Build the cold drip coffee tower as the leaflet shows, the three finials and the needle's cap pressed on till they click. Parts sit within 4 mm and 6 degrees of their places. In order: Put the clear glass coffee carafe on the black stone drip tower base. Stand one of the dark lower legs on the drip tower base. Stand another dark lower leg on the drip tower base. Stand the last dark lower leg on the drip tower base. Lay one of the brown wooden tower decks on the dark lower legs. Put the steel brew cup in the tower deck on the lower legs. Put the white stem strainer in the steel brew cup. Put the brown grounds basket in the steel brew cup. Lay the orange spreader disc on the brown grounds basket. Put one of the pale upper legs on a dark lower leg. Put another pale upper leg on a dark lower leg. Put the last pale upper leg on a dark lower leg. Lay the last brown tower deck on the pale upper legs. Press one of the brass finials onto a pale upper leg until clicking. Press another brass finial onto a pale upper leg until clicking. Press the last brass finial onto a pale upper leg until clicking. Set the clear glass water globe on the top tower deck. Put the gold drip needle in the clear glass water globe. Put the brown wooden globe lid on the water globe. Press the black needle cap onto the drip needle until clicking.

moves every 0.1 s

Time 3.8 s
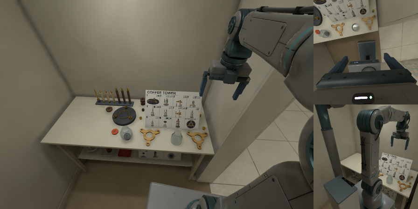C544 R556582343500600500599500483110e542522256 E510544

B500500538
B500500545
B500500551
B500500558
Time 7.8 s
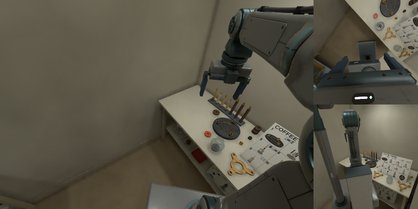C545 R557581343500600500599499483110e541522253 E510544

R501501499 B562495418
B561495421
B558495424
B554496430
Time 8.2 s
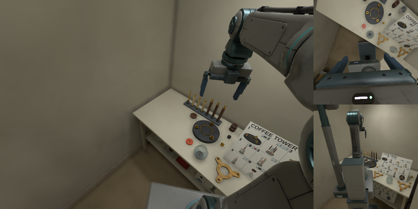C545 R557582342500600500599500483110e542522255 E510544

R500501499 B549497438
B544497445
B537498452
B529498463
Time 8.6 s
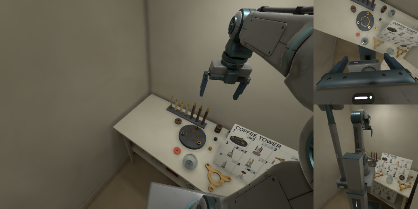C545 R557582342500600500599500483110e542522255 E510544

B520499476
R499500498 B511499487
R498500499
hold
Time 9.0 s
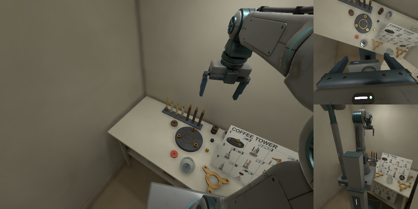C545 R556581343500600500599500483110e542522255 E510544

hold
hold
hold
hold
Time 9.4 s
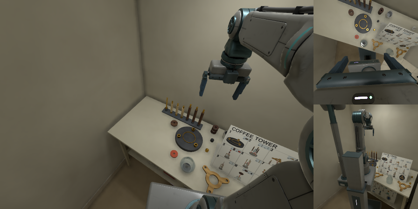C544 R556581343500600500599500483110e542522256 E510544

hold
hold
hold
hold
B500500500 E493502
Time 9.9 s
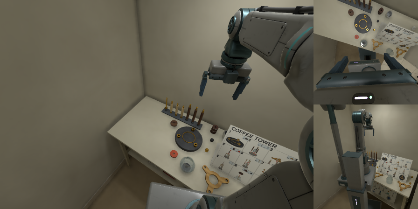C545 R556581343500600500599500483110e542522256 E510544

E470507
E439515
E411523
E400526
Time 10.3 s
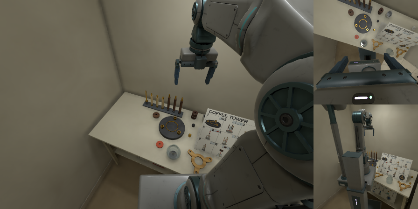C547 R533580352500600500600500503110e536521264 E499547

E411523
E441515
hold
hold
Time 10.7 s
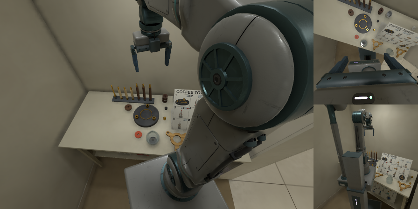C552 R494579358500600500594500533110e524519275 E481552

hold
hold
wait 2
R502503506500500500468
R504507512500501500500
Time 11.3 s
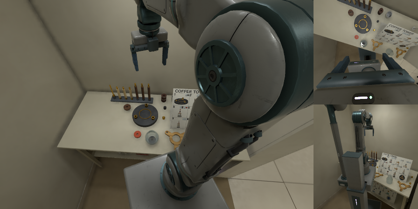C552 R494579359500600500594500534086e523519276 E481552

R507519521500502500500
R509532526500503500500
R513541527500503500500
R518545524500504500500
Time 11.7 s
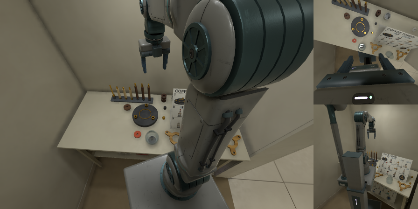C552 R498592369500600500595500530078e521520284 E481552

R525546516501504500500
R531545508501504500500
R536542500501504500500
R538540495500505500500
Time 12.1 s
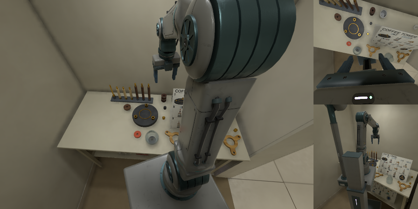C552 R511611372500600500597500524078e521520290 E481552

R539539490500505500500
R539538488500505500500
R539538486500505500500
R539538484500505500500
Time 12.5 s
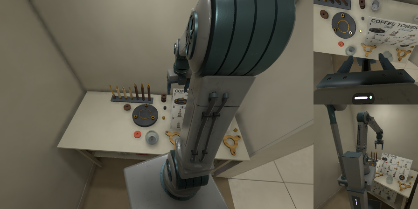C552 R528626366500600500599500517078e522521292 E481552

R538538483500505499500
R538537482501505499500
R537537482500505500500
R537537481500504500500
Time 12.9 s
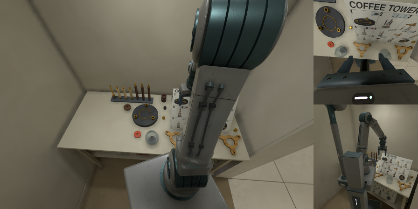C552 R541640360500600500599500510078e525522298 E481552

R538537481500504500500
R537537479500505499500
R537536478500505499500
R537536478500504500500
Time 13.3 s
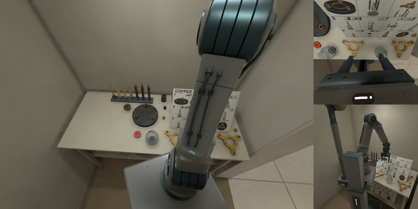C552 R559657350500600500600500503078e531525308 E481552

R537535478500504500500
R537535477
R536535475500502499500
R535535475501502499500
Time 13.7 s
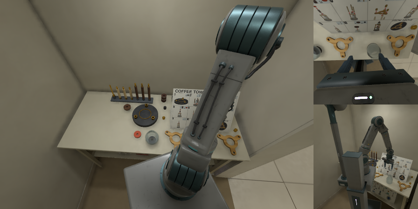C552 R574671340500600500600500499078e544532317 E481552

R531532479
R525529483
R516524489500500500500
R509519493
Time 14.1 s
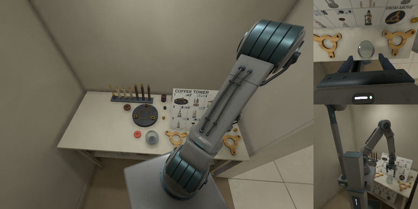C552 R583682334500600500600500499078e561539320 E481552

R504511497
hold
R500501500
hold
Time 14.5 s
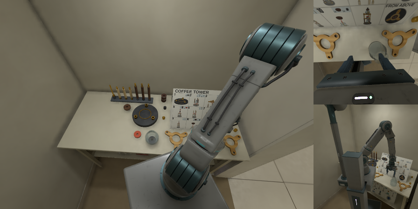C552 R584684333500600500600500499078e564541320 E481552

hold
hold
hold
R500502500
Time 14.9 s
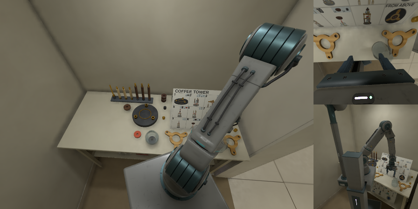C552 R584684333500600500600500499078e564541320 E481552

hold
hold
hold
R500490500500501500500
R501478499500502500500
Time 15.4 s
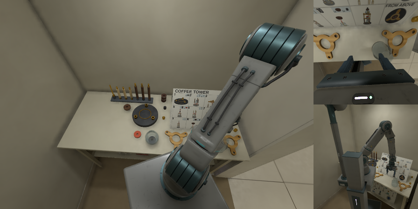C552 R584682333500600500600500498078e562540319 E481552

R501465498500503500500
R503460498499504500500
R506465497499504500500
R509475496499503500500
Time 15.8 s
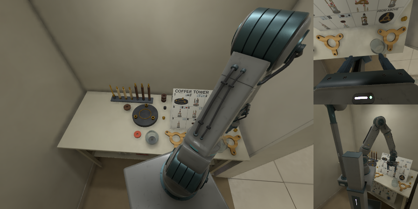C552 R585667333500600500600500493078e551531312 E481552

R515484494500503500500
R520491493500503500500
R522498492
R521503493500502500500
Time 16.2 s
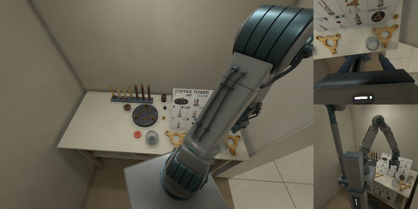C552 R592662330500600500599500489078e551530308 E481552

R519509495500503500500
R516515495
R513523497500502500500
R511529499500503500500
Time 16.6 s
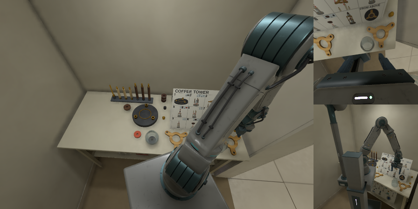C552 R599666328500600500599500486078e559534311 E481552

R507533500500504500500
R503533500500503500500
R501528500500502500500
R500521500
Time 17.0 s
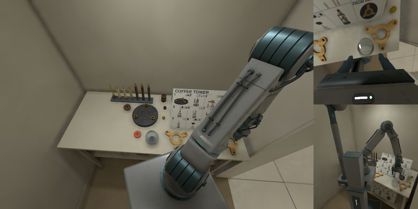C552 R601680328499600499598500481078e569542316 E481552

R500512500
hold
hold
hold
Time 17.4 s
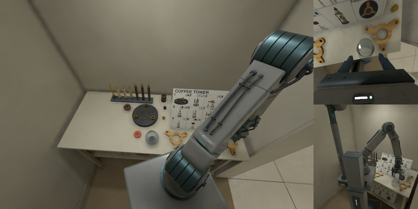C552 R601683328500600499598500481078e571543317 E481552

R499510500
R499519500
R500523500
R500521500500500499500
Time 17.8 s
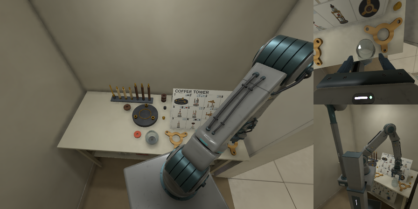C552 R601689328500600499598500481078e575547319 E481552

R500518500
R499514500
R500508500
hold
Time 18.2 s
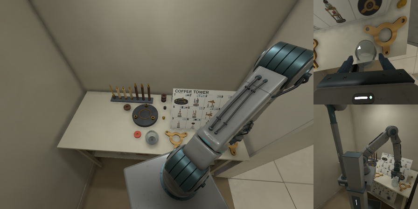C552 R601695328500600499598500481078e579552320 E481552

hold
hold
R500501500500500500460
R500501500500500500460
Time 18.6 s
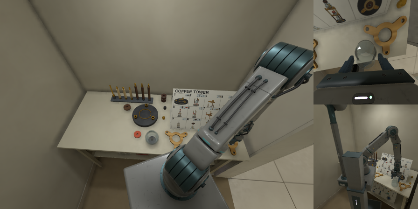C552 R601694328500600499598499481057e579552320 E481552

R500501500500500500460
R500501500500500500490
R499497501500500500490
R498489501500500500490
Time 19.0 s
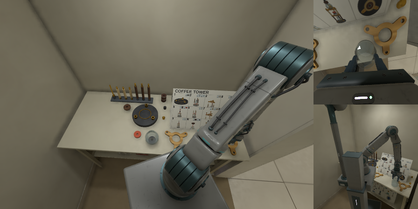C552 R601694328500600499598499481051e579551320 E481552

R492480504
R481474509
R471471515
R463469519
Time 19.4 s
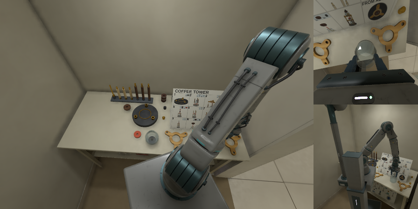C552 R592682332501600500598499481050e567543320 E481552

R459469521
R456471522
R454474522
R453476523
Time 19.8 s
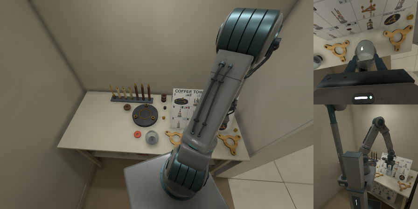C552 R574670342501600499598499481050e546533319 E481552

R452480523
R450483522500499501500
R449486522500498501500
R449488522500498500500
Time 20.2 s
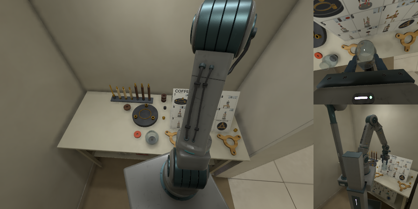C552 R553663351501600499599499483050e530528316 E481552

R448491522500498500500
R447494522500498500500
R447497521500498501500
R447499521500498501500
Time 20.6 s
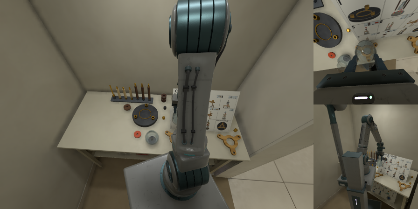C552 R534660359501600499599499485050e518528315 E481552

R447502521501498501500e473505504
R447506521501498500500
R447511520500497500500
R448515521
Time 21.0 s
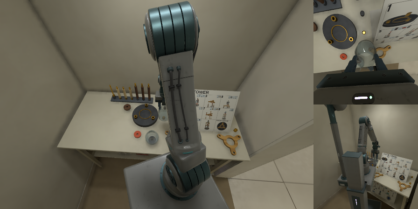C552 R509663369501600499599499489050e506531318 E481552

R450517522500498501500
R452519525
R454521528501498500500
R457523531501498500500
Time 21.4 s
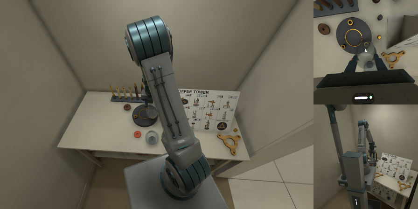C552 R489671379501600500600499491050e494540327 E481552

R463524530
R472525526500499501500
R481524519
R489522511
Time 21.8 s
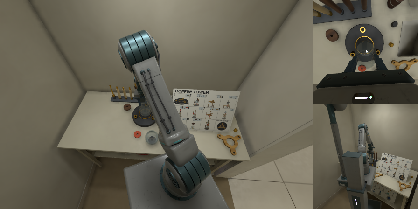C552 R479680388500600499600500492050e486552336 E481552

R495515505
R499507502
hold
hold
R501502500
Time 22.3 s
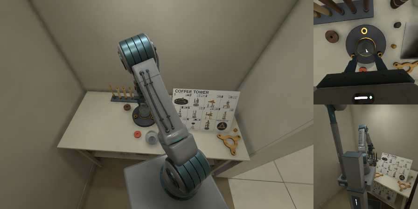C552 R477684390500600500600500492050e485555338 E481552

R501504500500500499500
R501505499
R500506499
R500506500
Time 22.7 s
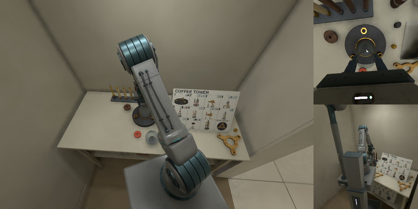C552 R477685390501600500600499492050e484556339 E481552

R501506500
R500505500
R500506500
R500506500
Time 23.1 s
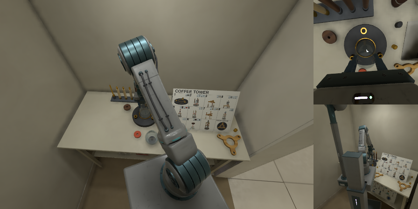C552 R477687390501600500600499492050e484557340 E481552

R500506500
R500504500
R500500500
hold
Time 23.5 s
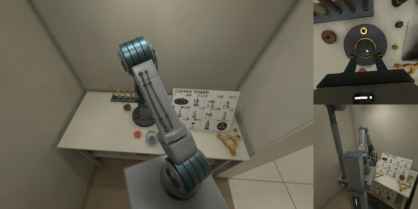C552 R477688390501600500600499492050e484558340 E481552

hold
hold
R500501500
hold
R500501500500500500515
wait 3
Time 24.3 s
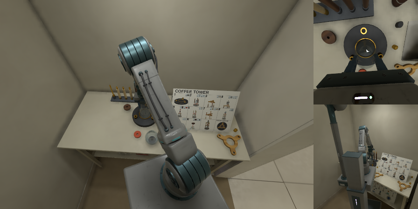C552 R477688390501600500600499492050e484558340 E481552

hold
hold
hold
hold
R500490500500499500500
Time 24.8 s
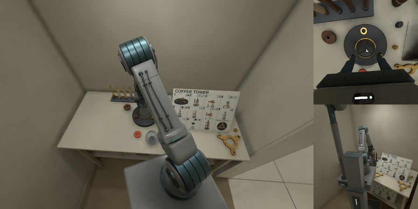C552 R477688390501600500600499492065e484558340 E481552

R500477500500498500500
R499464501500493500500
R498458503500489500500
R495455509500486500500
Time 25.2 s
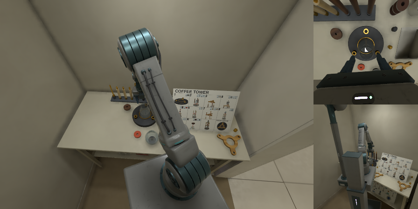C552 R477675390501600500600499501065e487550334 E481552

R491456514500484500500
R487461520500483500500
R484468525500484500500
R483476530500485500500
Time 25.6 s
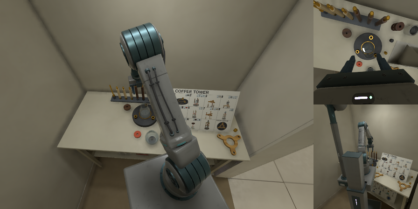C552 R471656400501600500596499527065e490545331 E481552

R483484533500485500500
R483490536500484500500
R482495540500484500500
R483503542500485501500
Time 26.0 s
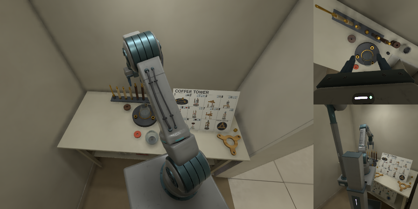C552 R464652415501600500588499548065e489553339 E481552

R485512541500485501500
R488518535500488500500
R491521526500491500500
R494520516501494500500
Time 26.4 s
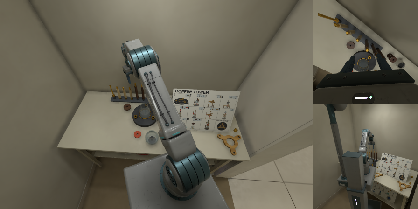C552 R459659428501600499579500562065e487569350 E481552

R498517509
R499510503
R500504501500500501500
R500501500
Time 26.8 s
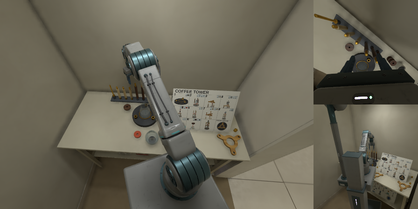C552 R459662430500600500578500563065e487573353 E481552

hold
R500503500500500500470
R501511500
R502522500500499499500
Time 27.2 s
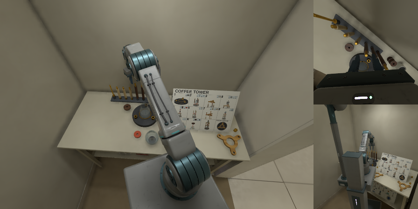C552 R459665430500600500578500563035e487574353 E481552

R502533500
R501538500
R501535500
R500529500
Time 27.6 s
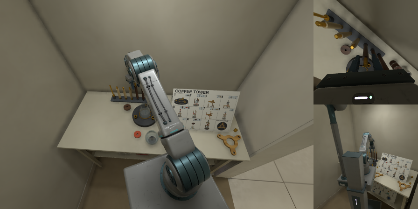C552 R459679430501600500577499564035e486581356 E481552

R500521500
R500516500
R500509500
hold
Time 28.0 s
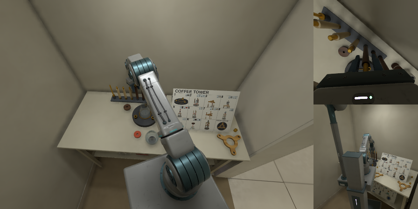C552 R459685430501600500577499563035e485585357 E481552

hold
hold
R501501500500500500464
hold
hold
